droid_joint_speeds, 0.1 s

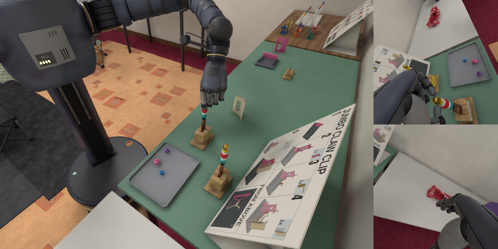R joints 114 67 -76 114 -94 94 -133, 477 -294 384, 0 0 -100, 100 0 0, 96, tips 15 -12 123, 21 106 124, 4 106 125, -13 107 122, -28 104 102. L joints 111 66 -114 95 116 -51 -32, 552 311 180, 0 1 -100, -63 78 1, 9, tips 17 -29 106, 18 -64 108, 7 -43 74, -10 -41 66, -22 -39 59. Torso joints 635. Base. Camera 903 -51 584, -56 44 -70, 63 77 -1

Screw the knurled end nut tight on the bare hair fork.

[0.00, 0.00, 0.00, 0.00, 0.00, 0.00, 0.00, 0.00, 0.000, 0.000, 0.000, 0.000, 0.000, 0.000, 0.000, 0.000, 0.000, 0.000, 0.000, 0.000, 0.000, 0.000, 0.000, 0.45, 0.04, -0.47, 0.60, -1.61, 0.22, 2.65, 0.90, 0.000, 0.000, 0.000, 0.000, 0.000, 0.000, 0.000, 0.000, 0.000, 0.000, 0.000, 0.000, 0.000, 0.000, 0.000, 0.000, 0.000, 0.000, 0.00]
